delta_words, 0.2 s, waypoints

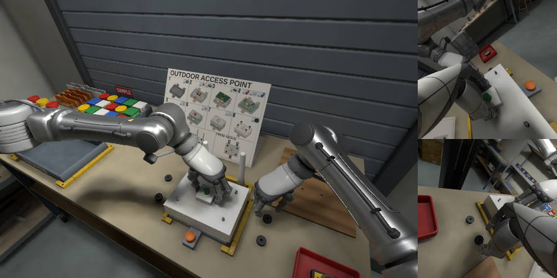R 138 523 303, 0 100 1, -98 0 -19, 23, tips 14 24 134, 16 78 135, 7 47 80, -11 44 71. L -28 482 339, -1 100 0, -89 -1 45, 47, tips 13 -15 135, 25 -80 138, 6 -76 132, -11 -46 61. Base. Camera 573, -4 64 77, 100 6 0

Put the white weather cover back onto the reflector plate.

R right 1 close 1t500501500i500500500m500500500r500499500 L right 1 away 1 tipaway 0 open 20t496522499i495471498m501529451r500502508 B500500500
